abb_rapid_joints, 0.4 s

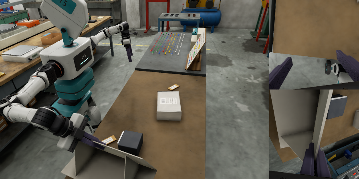R joints 91 82 -73 68 -67 83 2, 509 -542 1091, 48 39 -79, 13 86 50, 3. L joints 124 96 -100 128 -84 105 -133, 317 419 1047, 13 4 -99, 25 -97 0, 116. Torso joints 380. Base. Camera 828 -1009 1700, -28 79 -54, 95 29 -5
T_ROB_R: MoveAbsJ [91.0,82.0,-73.1,67.5,-66.6,82.9,2.2], vmax, fine, tool0;
T_ROB_R: g_MoveTo 2.7;
T_ROB_L: MoveAbsJ [123.8,96.1,-100.1,128.1,-84.1,105.2,-132.8], vmax, fine, tool0;
T_ROB_L: g_MoveTo 116.0;
Set_torso [380.4];
Set_base [0.0,0.0,0.0];

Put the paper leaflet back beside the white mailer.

T_ROB_R: MoveAbsJ [92.7,81.6,-71.9,68.6,-67.6,85.0,4.3], vmax, fine, tool0;
T_ROB_R: g_MoveTo 0.0;
T_ROB_L: MoveAbsJ [123.8,96.3,-100.2,128.0,-84.2,105.2,-133.0], vmax, fine, tool0;
